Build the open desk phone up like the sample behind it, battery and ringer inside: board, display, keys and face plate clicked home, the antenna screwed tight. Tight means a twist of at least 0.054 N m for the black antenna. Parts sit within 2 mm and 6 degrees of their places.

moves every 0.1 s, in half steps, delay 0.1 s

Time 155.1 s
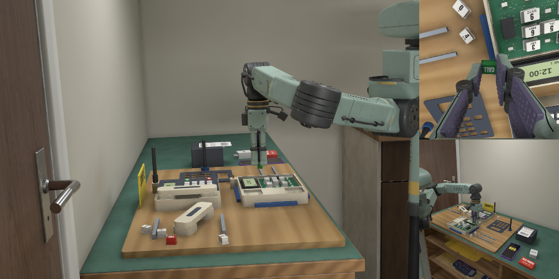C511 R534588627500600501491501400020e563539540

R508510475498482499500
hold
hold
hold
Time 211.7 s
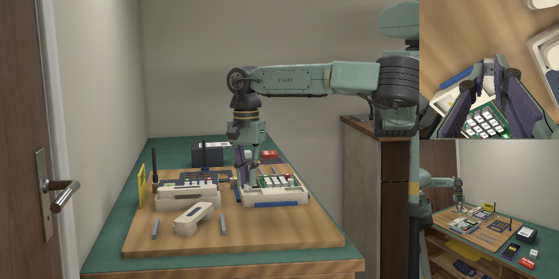C511 R523587578499600499411500545014e596527525

R602502589503446499500e512502497
R595502584503452499500e502498501
R575508565504464497500
R552514545502478496500
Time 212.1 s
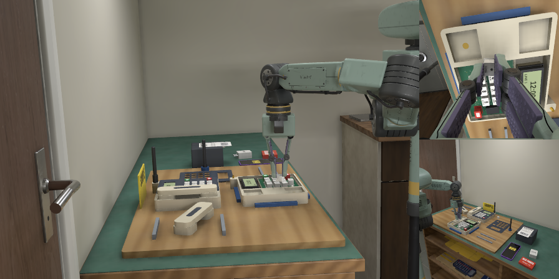C511 R546587598499600499400499504014e599525525

R528512525
hold
hold
hold
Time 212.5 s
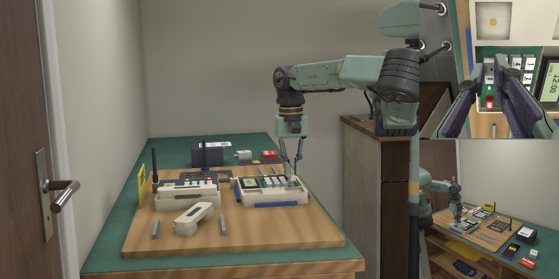C511 R552589602500600500400500498014e599524525

R499510502
R501518503
R501518503
R500512500
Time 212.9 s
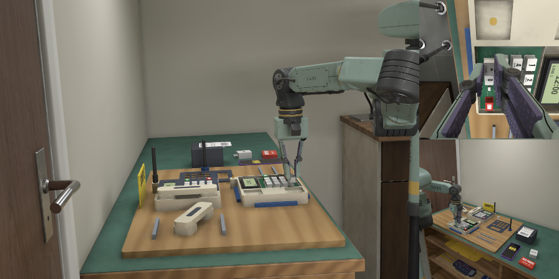C511 R552591602501600500400501498014e598524525

R500510500
R500508500502498501500
hold
hold
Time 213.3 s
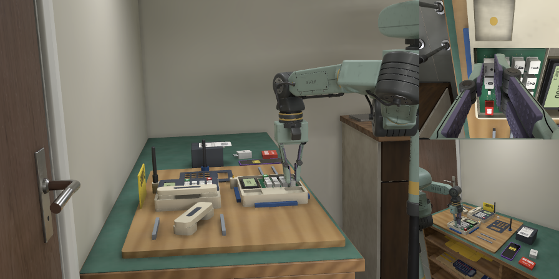C511 R552593602500600500400500497014e598525525

hold
R498498499
hold
hold
R501502498
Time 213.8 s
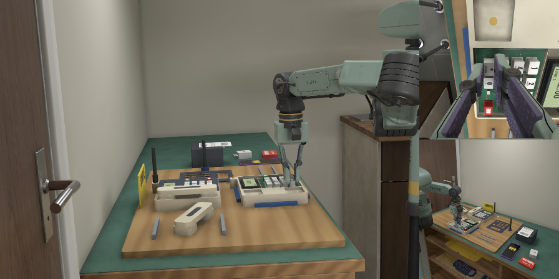C511 R551593602500600501400500497014e598525525

hold
hold
hold
R500500500498500499510
R500500500498500499504
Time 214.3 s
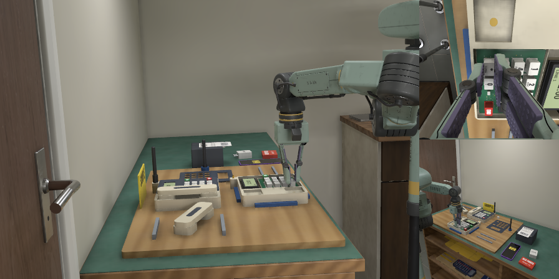C511 R551594602500600501400500497014e599526525

hold
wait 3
R499498502
R499494502500500500482
R500496500
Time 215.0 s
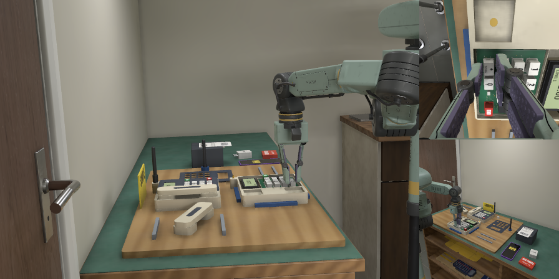C511 R551593602500600500400500497018e598525525

hold
hold
hold
hold
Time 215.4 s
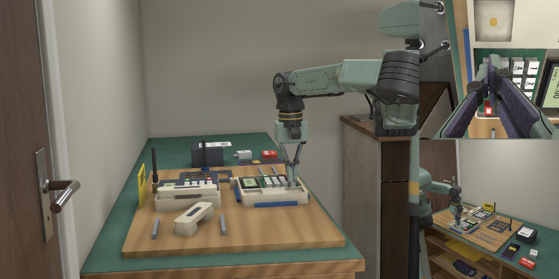C511 R551593602500600500400500497000e598525525

hold
R500502500
R500506500
R500508500
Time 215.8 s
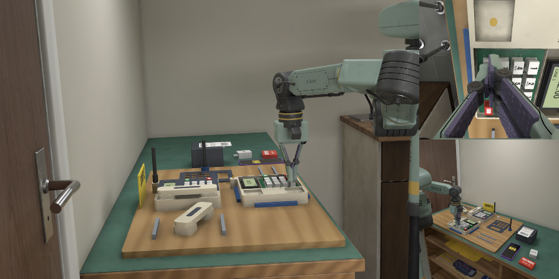C511 R551593602500600500400500497000e598525525

R500508500
R500508500
R500512500
hold
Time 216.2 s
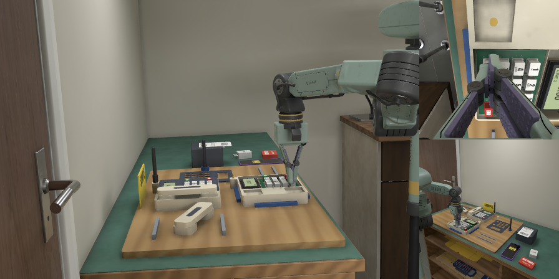C511 R551594602500600500400500497000e598525525

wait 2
R500502500
R496492503500502500522
R475478510500512500500
R448468520500524500500e447502517
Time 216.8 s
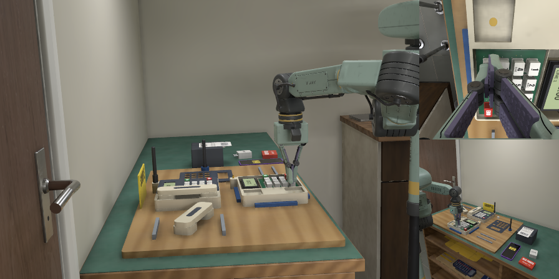C511 R551593602500600500400500498000e596525526

R416474533500538500500
R391486543500550500500
R375494548500560500500
R372498549499564502500
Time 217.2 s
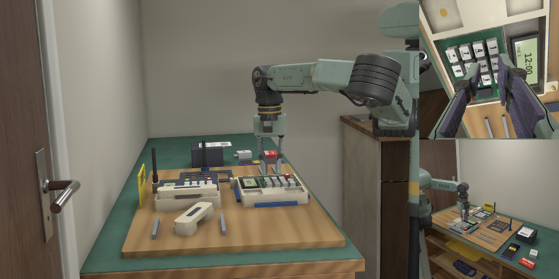C511 R535588609501600500403501523028e582526532

R377500547501566503500
R376500549501568503500
R372502549501570503500e410534577
R372502549501570503500e417530584
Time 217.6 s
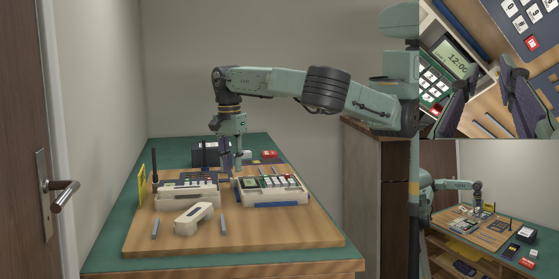C511 R508588619501600500425501566028e560531546

R375502548500568504500e429524588
R377502547500564504500e433522599
R377506547498558504500
R383512546500554504500
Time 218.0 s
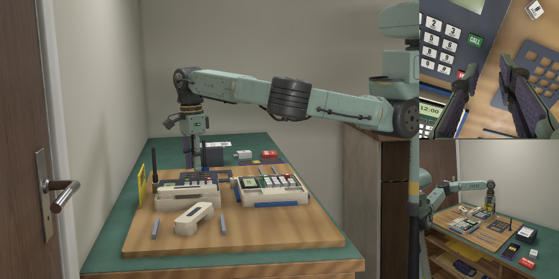C511 R478588631502600500471500596028e540538572

R410520534500540504500
R442522519500526504500
R472514507
hold
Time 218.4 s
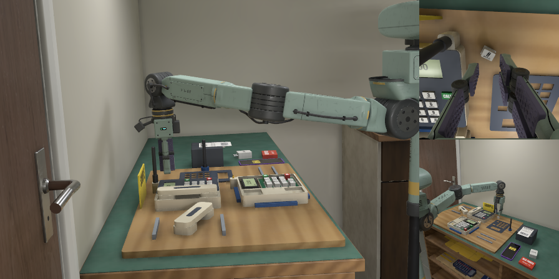C511 R463592638501600500496500600028e535541586

R498500499499500502500
hold
hold
R498498499502512501500
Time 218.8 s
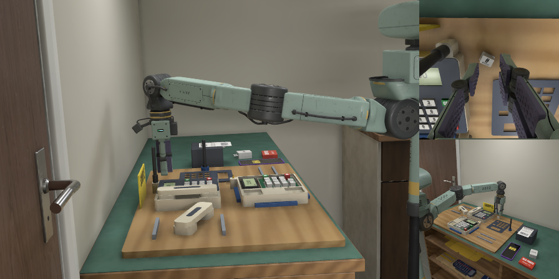C511 R462592638501600500497500600028e535541587

R498498499502526501500
R499500497500542500500
R500502496500552500500
R502500496500546500500
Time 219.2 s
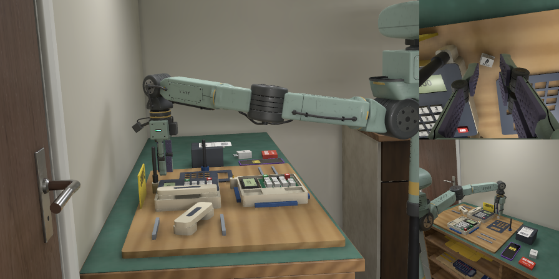C511 R461592638500600500515500599028e535542586

R501500498500534500500
R500500500500518500500
hold
hold
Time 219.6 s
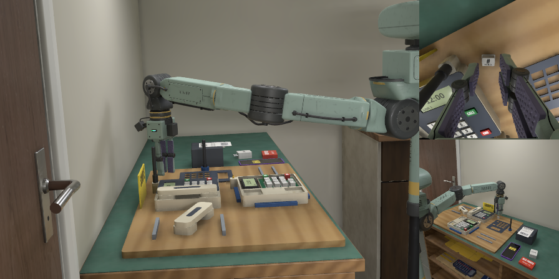C511 R461592637500600500540500592028e535542586

R501512498
R501524498
R498532499
R498530499500502500500
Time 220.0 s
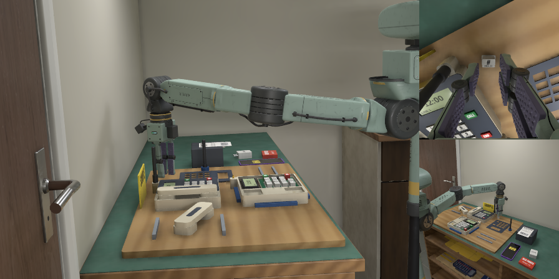C511 R461595637500600500540500592028e535543585

R500520500
R500510500
R500504500
R500502500500500500489
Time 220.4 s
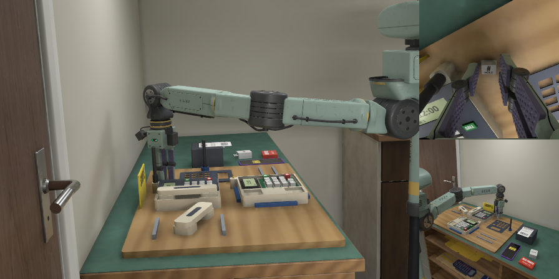C511 R461599637500600500541500591028e534545585

hold
hold
hold
hold
